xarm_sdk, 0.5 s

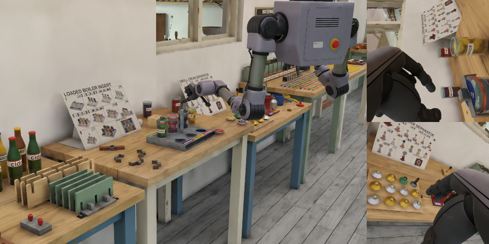R 496 -329 317, 6 0 -100, 100 0 6, 96, tips 15 -12 123, 26 105 124, 5 106 125, -16 106 122, -40 102 103. L 560 313 187, 67 48 -57, -68 70 -22, 15, tips 14 -25 124, 22 -64 125, 5 -44 65, -12 -42 58, -28 -39 53. Base. Camera -1448 1307 709, 86 -42 -28, -44 -90 2
right.set_servo_cartesian([496.2, -329.5, 317.1, 176.4, -0.1, 90.0])
right.set_gripper_position(850)
right.move_thumb(15.0, -12.1, 123.1)
right.move_index(25.9, 105.4, 124.4)
right.move_middle(5.0, 106.3, 125.3)
right.move_ring(-16.1, 106.2, 121.7)
right.move_little(-39.7, 102.0, 103.2)
left.set_servo_cartesian([560.0, 313.4, 187.3, -158.9, 52.5, -118.7])
left.set_gripper_position(132)
left.move_thumb(14.0, -24.5, 124.1)
left.move_index(22.0, -64.5, 125.2)
left.move_middle(5.0, -44.4, 64.9)
left.move_ring(-11.6, -41.8, 58.1)
left.move_little(-27.5, -39.4, 52.7)
base.move(0.0, 0.0, 0.0)

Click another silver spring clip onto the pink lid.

right.set_servo_cartesian([495.9, -329.5, 317.1, 176.4, -0.1, 90.0])
right.move_thumb(15.0, -12.0, 123.1)
left.set_servo_cartesian([453.3, 347.6, 189.3, -160.8, 48.5, -100.4])
left.set_gripper_position(169)
left.move_thumb(14.5, -22.2, 124.0)
left.move_index(22.8, -69.4, 125.2)
left.move_middle(5.0, -43.7, 73.2)
left.move_ring(-11.5, -40.2, 65.8)
left.move_little(-27.3, -37.6, 59.1)
base.move(0.1, 0.0, 0.0)
